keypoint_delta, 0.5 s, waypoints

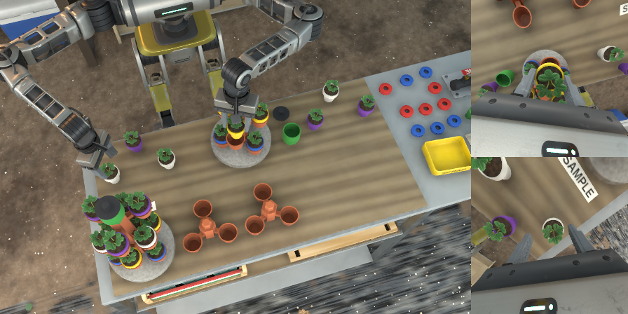R -420 1210 572, 14 99 -3, -24 0 -97, 72. L -29 1105 640, -3 99 -13, -97 0 24, 53. Base. Camera 1325, -2 90 44, 100 3 0

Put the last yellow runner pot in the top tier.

R491504496501500499500500499 L494514500505500498496500500 B500500500
